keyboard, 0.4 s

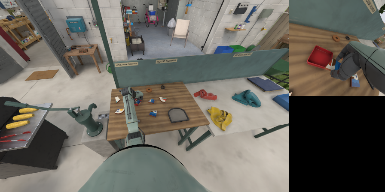R -71 750 609, -1 100 -2, 62 2 78, 25, tips 19 25 148, 20 85 150, 8 54 76, -14 51 68. Base. Camera 842, 0 74 67, 100 0 0

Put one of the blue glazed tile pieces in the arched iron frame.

> d65 r1 w19 e17 x15
